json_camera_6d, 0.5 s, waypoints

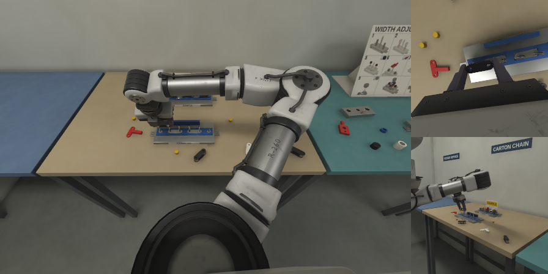R -161 -51 610, 0 32 95, 100 -1 0, 56. Camera 509, 0 -62 -78
{"arm": {"position": [-0.161, -0.051, 0.610], "rotation": [-0.014, -0.947, 0.322, 1.000, -0.014, 0.002], "gripper": 0.056}}

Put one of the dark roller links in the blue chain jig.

{"arm": {"position": [-0.161, -0.044, 0.620], "rotation": [-0.017, -0.947, 0.321, 1.000, -0.016, 0.005], "gripper": 0.046}}
